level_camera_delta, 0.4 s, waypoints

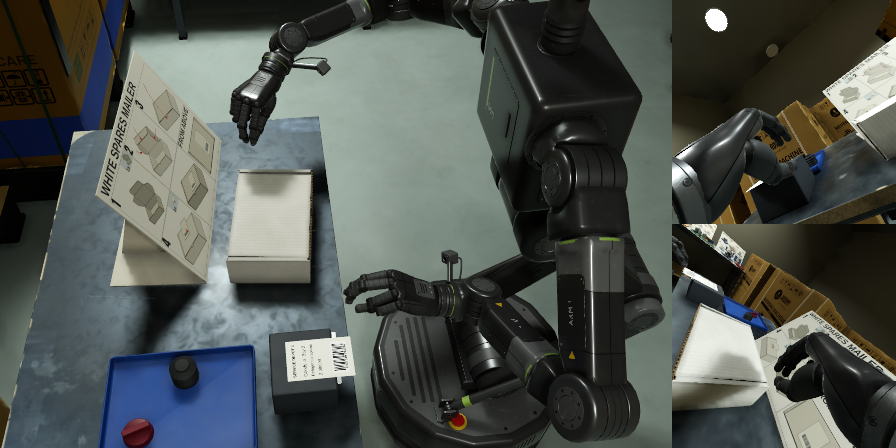R -171 947 1061, -23 87 -44, -40 -50 -77, 4, tips 15 37 124, 24 56 125, 6 57 125, -10 40 66, -22 39 60. L 42 991 675, -90 42 -10, 42 91 5, 30, tips 15 -24 124, 24 -69 126, 6 -70 125, -10 -40 66, -21 -39 59. Base. Camera 1852, 0 76 65, 100 0 0

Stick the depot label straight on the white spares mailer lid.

R500500500500500500501t500499500i500500500m500500500r500500500l501501500 L514520421500499500501t500500500m500500500r500500500l500500500
